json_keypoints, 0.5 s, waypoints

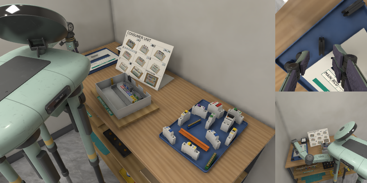R 711 315 93, 0 -1 -100, 94 33 0, 44. Base. Camera -374 -603 829, 72 28 -63, 34 -94 -4
{"arm": {"points": [711.7, 315.9, 212.7, 681.2, 304.2, 92.9, 741.7, 325.5, 92.6]}, "base": [0.0, 0.0, 0.000]}

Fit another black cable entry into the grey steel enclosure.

{"arm": {"points": [711.8, 315.8, 199.8, 682.1, 304.8, 79.8, 742.5, 326.2, 79.9]}, "base": [-0.1, 0.0, 0.000]}
